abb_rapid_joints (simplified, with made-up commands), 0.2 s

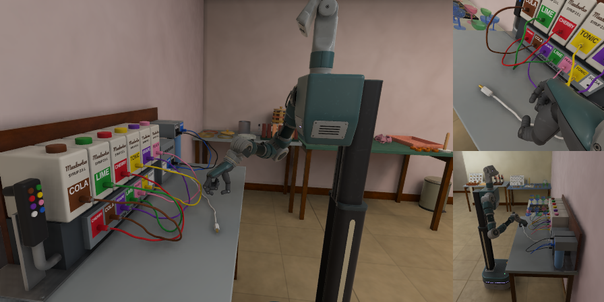R joints 14 36 -49 127 21 -64 42, 390 12 894, -4 24 -97, 91 41 6, 16, tips 17 25 106, 17 69 108, 6 44 74, -10 40 66, -21 39 59. Torso joints 781. Base. Camera 266 897 1290, 10 -97 -23, -99 -11 3
MoveAbsJ [13.8,36.3,-48.5,126.7,20.7,-64.4,41.5], v10, fine, tool0;
g_MoveTo 16.0;
Set_thumb [17.2,25.1,106.0];
Set_index [17.0,68.7,107.9];
Set_middle [6.5,43.7,74.0];
Set_ring [-10.0,40.3,65.8];
Set_little [-21.0,39.3,59.4];
Set_torso [781.2];
Set_base [0.0,0.0,0.0];

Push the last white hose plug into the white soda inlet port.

MoveAbsJ [10.0,29.8,-48.3,123.8,15.3,-63.9,47.9], v200, fine, tool0;
g_MoveTo 16.1;
Set_thumb [18.1,25.6,106.0];
Set_index [17.0,68.6,108.0];
Set_middle [6.5,43.7,74.1];
Set_ring [-10.0,40.1,65.3];
Set_little [-21.5,38.6,59.0];
